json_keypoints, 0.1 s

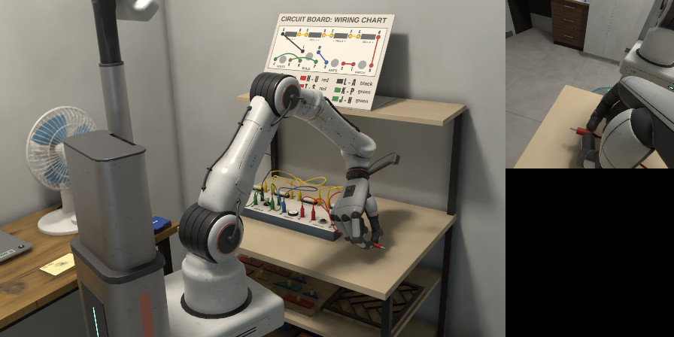R 533 -76 784, 11 -39 -92, -98 -21 -2, 0, tips 25 52 154, 26 78 156, 10 63 93, -14 59 83, -31 58 75. Camera -537 -967 1519, 56 75 -34, 79 -61 -5
{"arm": {"points": [519.8, -29.5, 893.9, 542.3, -74.0, 784.3, 522.8, -78.2, 783.8], "thumb": [24.9, 51.7, 154.5], "index": [26.1, 78.4, 156.3], "middle": [9.6, 62.5, 92.5], "ring": [-14.3, 59.4, 83.0], "little": [-30.7, 58.3, 74.9]}}

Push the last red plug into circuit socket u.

{"arm": {"points": [517.0, -37.4, 925.9, 543.5, -63.9, 811.5, 523.7, -66.3, 809.2], "thumb": [25.9, 56.7, 152.5], "index": [27.0, 73.4, 154.3], "middle": [9.6, 63.5, 90.5], "ring": [-14.3, 60.2, 81.1], "little": [-30.6, 58.3, 73.9]}}
